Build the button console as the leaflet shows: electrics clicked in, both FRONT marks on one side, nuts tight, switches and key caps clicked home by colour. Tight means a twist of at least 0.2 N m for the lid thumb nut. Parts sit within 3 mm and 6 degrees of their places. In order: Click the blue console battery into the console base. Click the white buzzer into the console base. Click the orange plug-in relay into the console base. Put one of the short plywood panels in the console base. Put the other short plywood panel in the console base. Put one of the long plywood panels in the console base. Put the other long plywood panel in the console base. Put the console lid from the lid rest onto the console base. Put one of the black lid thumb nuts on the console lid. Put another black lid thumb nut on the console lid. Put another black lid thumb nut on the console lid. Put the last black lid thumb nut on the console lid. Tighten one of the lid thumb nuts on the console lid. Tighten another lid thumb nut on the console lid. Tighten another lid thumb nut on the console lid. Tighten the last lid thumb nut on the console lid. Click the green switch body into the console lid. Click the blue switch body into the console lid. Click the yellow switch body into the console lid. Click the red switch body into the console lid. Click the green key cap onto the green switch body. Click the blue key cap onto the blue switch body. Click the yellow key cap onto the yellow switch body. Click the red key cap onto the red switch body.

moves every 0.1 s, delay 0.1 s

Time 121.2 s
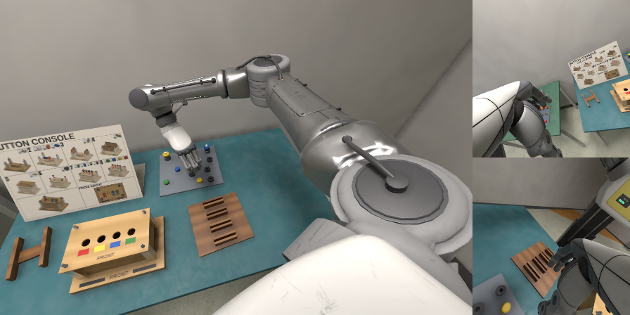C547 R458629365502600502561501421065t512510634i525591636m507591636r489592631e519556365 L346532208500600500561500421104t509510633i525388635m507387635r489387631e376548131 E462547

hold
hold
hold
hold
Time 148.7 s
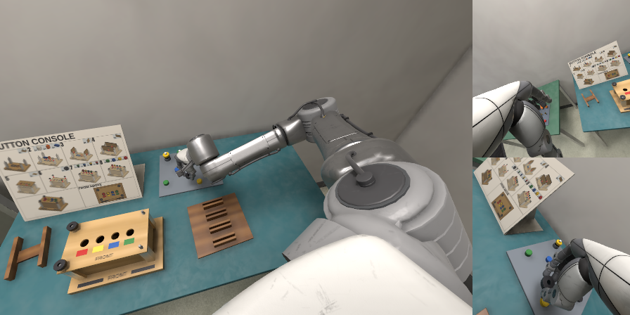C547 R448649363499600500431499572018t515530634i527564636m507565635r489546560e553582360 L345532208500600500561500421104t509510633i525388635m507387635r489387631e376548132 E462547

R466476445t502522493r500501500e453507501
R466477445t502522493e449508498
R467479447t502522493e447508495
R470481451t502522493e448507492
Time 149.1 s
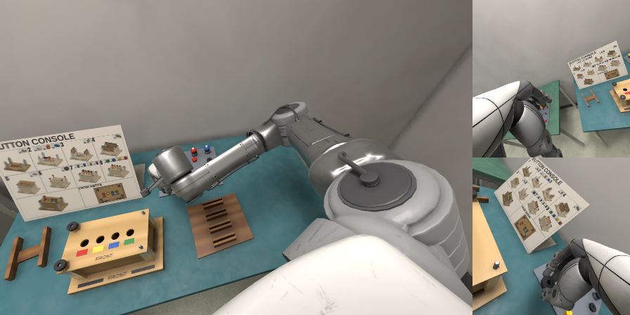C547 R435641343499600500430499572018t515530634i527564636m507565635r489547560e539585360 L345532208500600500561500421104t509510633i525388635m507387635r489387631e376548132 E462547

R474486457t502522493e453507490
R480493467t502522493e463507490
R487498477t502522493e474506491
R494500489t502522493
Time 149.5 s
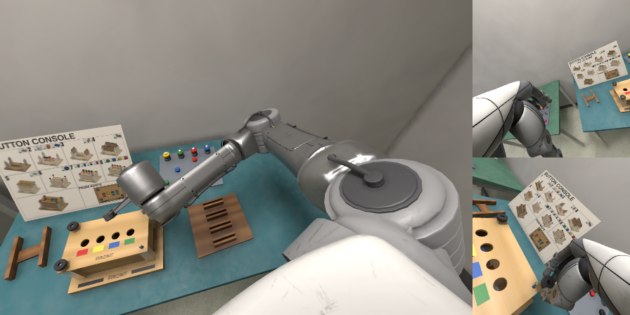C547 R425636326500600500430500572018t515530634i527564636m507565635r489547560e518589356 L346532208500600500561500421104t509510633i525388635m507387635r489387631e376547132 E462547

Rt502522493
Rt502522493
R502499499t501522493
R501499499t501522493
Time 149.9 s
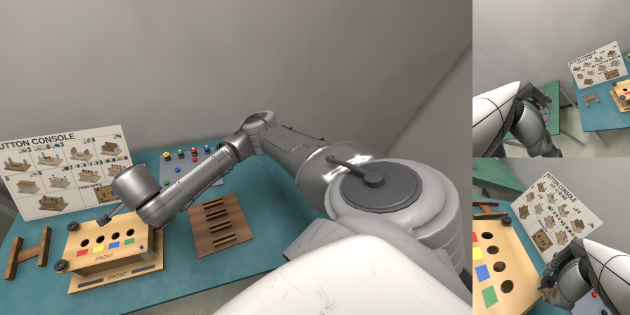C547 R424637325500600500430500572018t515530634i527564636m507565635r489547560e517589355 L346532208500600500561500421104t509510633i525388635m507387635r489387631e376548132 E462547

R501501499t501522493
R501503500t501522493
R501504500t501522493
R501503501t501522493
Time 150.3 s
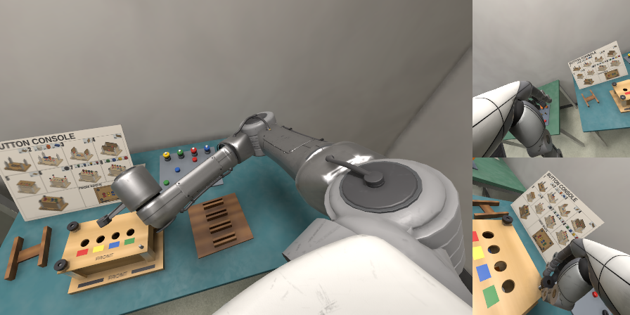C547 R424638325500600500430500572018t515530634i527564636m507565635r489547560e517589355 L346532208500600500561500421104t509510633i525388635m507387635r489387631e376548132 E462547

R501503500t501522493
R502504500t501522493
R502504500t501522493
R502504500t501522493i496487495
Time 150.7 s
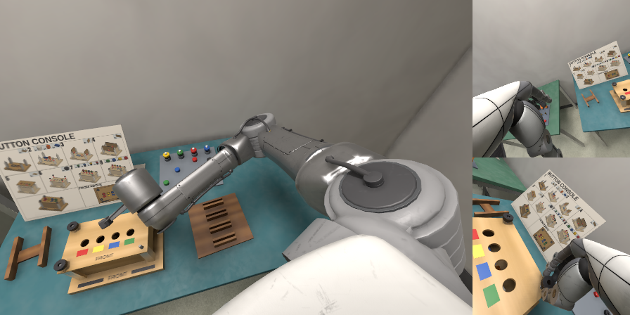C547 R424640325500600500430500572018t515530634i527564636m507565635r489547560e517591355 L346532208500600500561500421104t509510633i525388635m507387635r489387631e376548132 E462547

R501505500t501522493
R502505500t501522493
R502504500t501522493
R502503500t501522493
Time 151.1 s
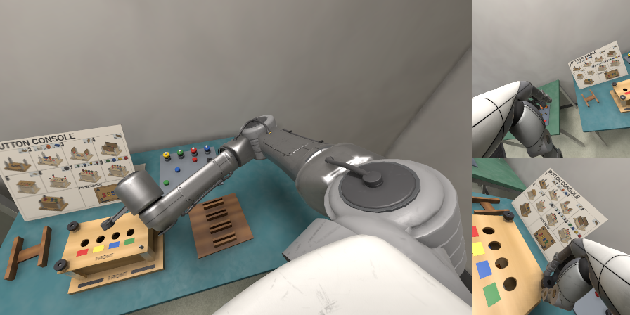C547 R424642325500600500430500572018t515530634i526565636m507565635r489547560e518592354 L346532208500600500561500421104t509510633i525388635m507387635r489387631e376548132 E462547

R502502500t501522493i498486495
Rt501522493
Rt501522493
Rt501522493
Rt500516496i498490497m500494498
R502500500t500505499i499497499m500498499
Rt500499500i500501500m500501500
hold
R502499500t500499500i500501500m500501500
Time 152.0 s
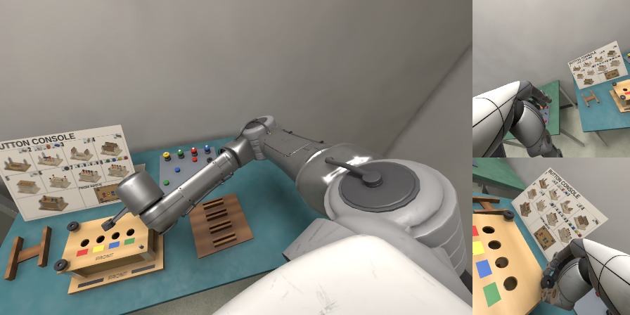C547 R424642325500600500430500572021t515529634i527566636m507566635r489547560e518592354 L346532209500600500561500421104t509510633i525388635m507387635r489387631e376548132 E462547

Rm500501500
R501497500t500497500i499503500m500503500
R502489500t499494500i500509499m500508500r500498504
R503480503t499491500i499514499m500511500r500499505e499487506
R509472513500499500500t498490500i499513499m500512500r500499506e508479512
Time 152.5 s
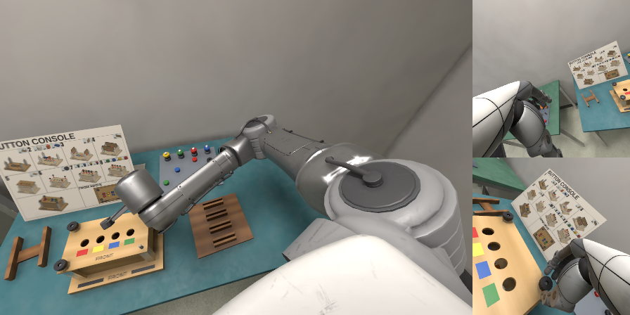C547 R424640325500600500430500572032t514524634i527573636m507572635r489545562e518592354 L346532208500600500561500421104t509510633i525388635m507387635r489387631e376548132 E462547

R516470526500498500500t498490500i499511500m500512500r500499506e521474516
R524477542500497500500t499494500r500499505e538474518
R530485553500496500500t500498500r500499504e550474516
R533492558499496500500t500501500r500499502e555476512
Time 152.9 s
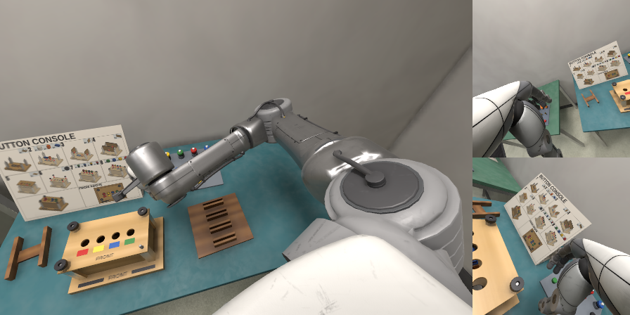C547 R431629338500600500428500569056t513514634i526586635m507586635r489544570e527582361 L346532209500600500561500421104t509510633i525388635m507387635r489387631e376548132 E462547

R534496558500495500500e554475508
R534500558500495500500
R533501558500495500500
R533502558500495501500
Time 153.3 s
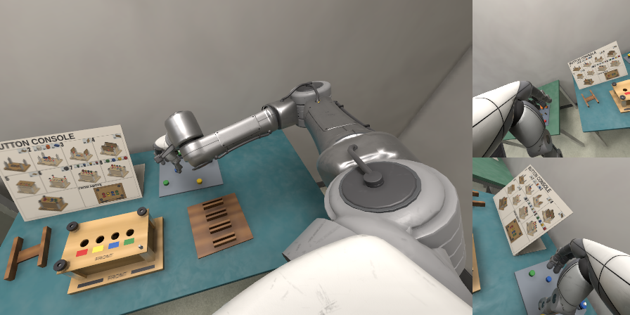C547 R444628363500600500423500564055t513515634i526586635m507586635r489543571e549571364 L346532208500600500561500421104t509510633i525388635m507387635r489387631e376548132 E462547

R533504558500495501500
R533510557500495501500e526483497
R532517556500495500500
R530527551501495500500
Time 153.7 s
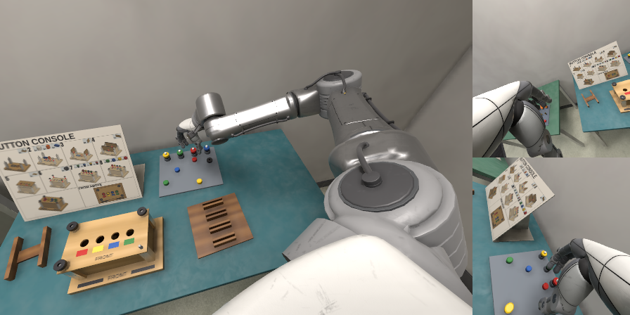C547 R457632387500600499418500558055t513515634i526586635m507586635r489543571e564564363 L345532208500600500561500421104t509510633i525388635m507387635r489387631e376548132 E462547

R526536544501496500500
R519543531501497501500
R512545519500498501500
R506538508500498500500
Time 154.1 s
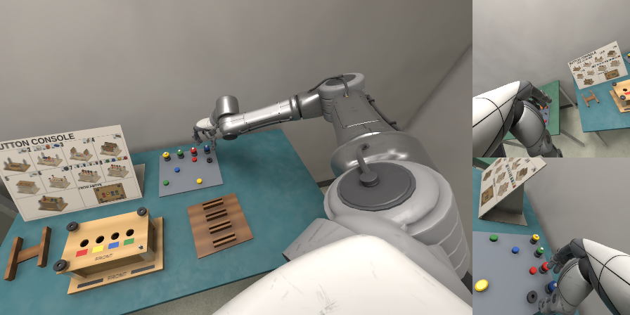C547 R467647403500600500415500552055t513515634i526586635m507586635r489543571e567565361 L345532208500600500561500421104t509510633i525388635m507387635r489387631e376548132 E462547

R502527502
R501514499
hold
hold
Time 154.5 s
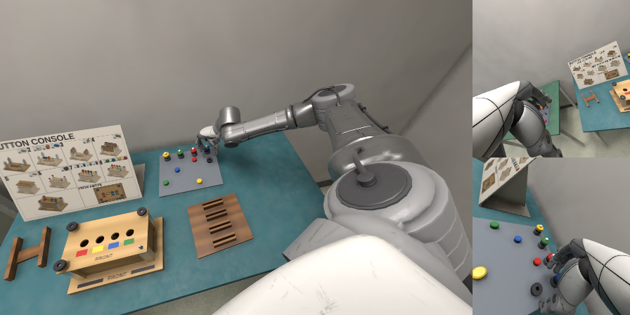C547 R468657405500600500414500551055t513515634i526586635m507586635r489543571e565572360 L346532208500600500561500421104t509510633i525388635m507387635r489387631e376548132 E462547

hold
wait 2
R500499499
hold
hold
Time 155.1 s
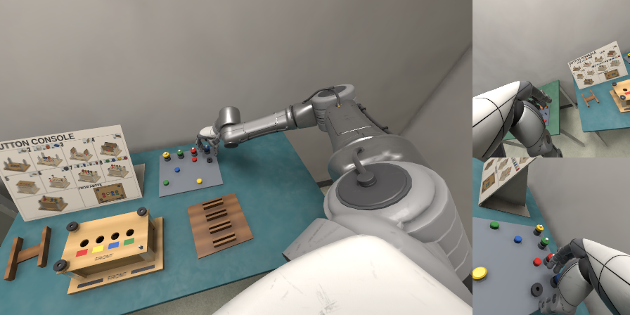C547 R467657405500600500414500551055t513515634i526586635m507586635r489543571e565573360 L345532208500600500561500421104t509510633i525388635m507387635r489387631e376548132 E462547

R501500500t500501500
R501502500t501504500i500496500m500496500
R501505500t501505500i500495500m500495500
R501510500t501505500i500495500m500495500
R501514500501500501500t501504500i500495500m500495500
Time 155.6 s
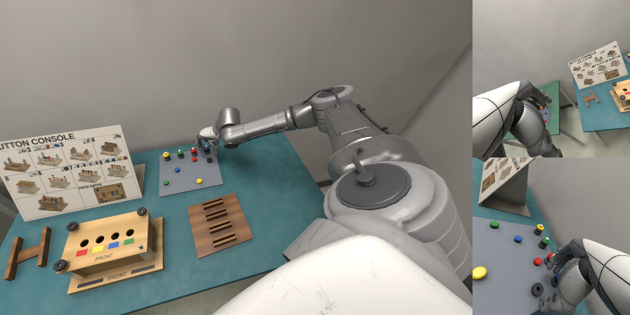C547 R467658405500600500414500551049t513518634i526583635m507583635r489543571e564573360 L345532208500600500561500421104t509510633i525388635m507387635r489387631e376548132 E462547

R501517500t501504500i500495500m500495500
R501518500t501504500i500495500m500495500
R501517500t501504500i500495500m500495500
R501516499t501504500i500495500m500495500
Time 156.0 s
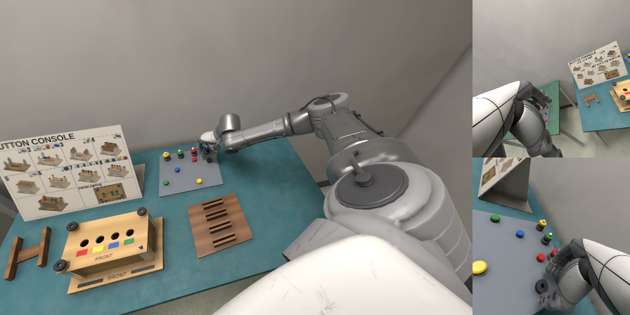C547 R467665405499600500414499551038t514523634i526577635m507577635r489543571e563578359 L345532208500600500561500421104t509510633i525388635m507387635r489387631e376548132 E462547

R501511499t501504500i500495500m500495500
R500507499t501504500i500495500m500495500
R501504500t501504500i500495500m500495500
Rt501504500i500495500m500495500e496498502
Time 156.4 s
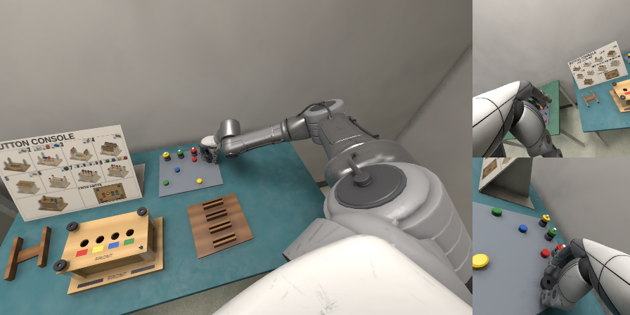C547 R467671405499600500414499551027t515528634i526571635m507571635r489543571e562582358 L345532208500600500561500421104t509510633i525388635m507387635r489387631e376548132 E462547

Rt501504500i500495500m500495500
Rt500504499i499498499m500499499
Rt501512497i499495498m500496498r500500498
Rt502520494i498492497m500492496r500500497
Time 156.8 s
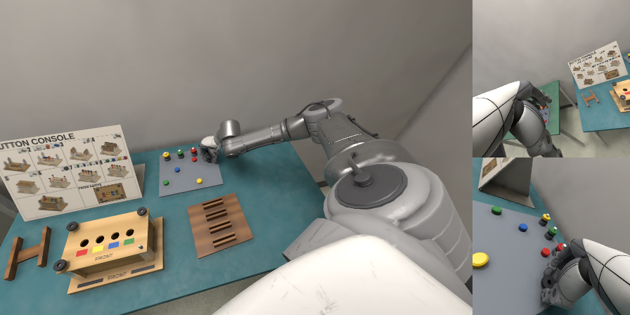C547 R467671405499600501414499551022t515530634i526567636m507567635r489543571e561581359 L345532208500600500561500421104t509510633i525388635m507387635r489387631e376548132 E462547

Rt502521493i498490497m499491496r500500497
Rt502521494i498488497m499490496r500500497
R500498499t501520494r500500497
R500490498t501519494i499488496r500500497
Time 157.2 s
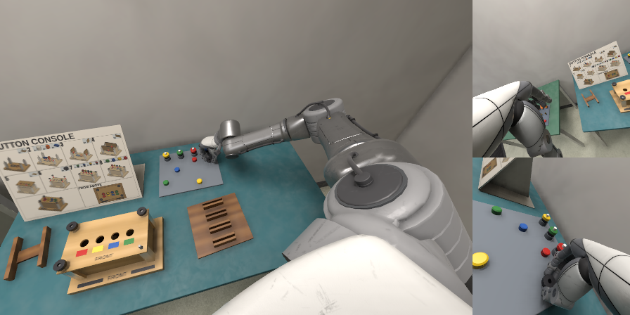C547 R467671405499600500414499551019t516532634i525567636m506567635r489543567e561581359 L345532208500600500561500421104t509510633i525388635m507387635r489387631e376548132 E462547

R500481496500499500500t501520494r500501497
R496476484500496500500t501520494r500501497
R491475469500493500500t501520493r500501497
R486476456500490500500t501520493
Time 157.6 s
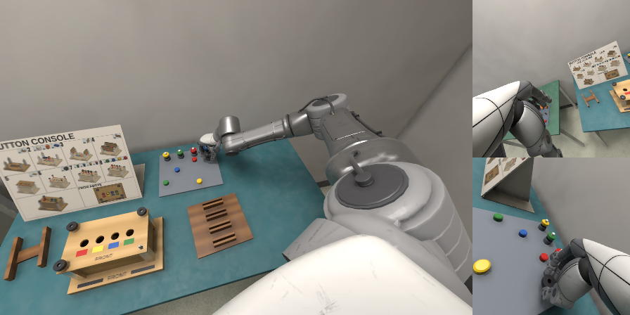C547 R466665403499600501413499549018t516532634i527566635m506566635r489544563e563578359 L345532208500600500561500421104t509510633i525388635m507387635r489387631e376548132 E462547

R483477448500488500500t501520493r500501498
R481480442499485500500t501520493
R481482441499483499500t501520494r500502499
R481483441499481499500t501520494
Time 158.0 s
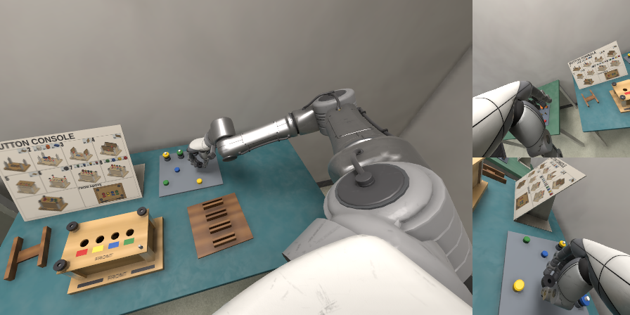C547 R459656382499600501406499534018t516532634i527566635m506566635r489545561e565575360 L345532208500600500561500421104t509510633i525388635m507387635r489387631e376548132 E462547

R481484440499481500500t501520494e484489507
R480484440499480500500t501520494e480490507
R480485440499479500500t501520494e476492507
R480485440499479500500t501520494e472493507
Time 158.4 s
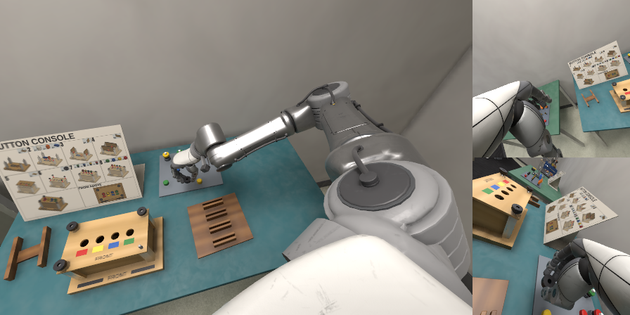C547 R451649358500600501400499508018t516532634i527566635m506566635r489547560e560571362 L345532208500600500561500421104t509510633i525388635m507387635r489387631e376548132 E462547

R481484440499480500500t501520494
R481484440499481500500t501520494
R481485439499482499500t501520494
R480485440499483499500t501520494
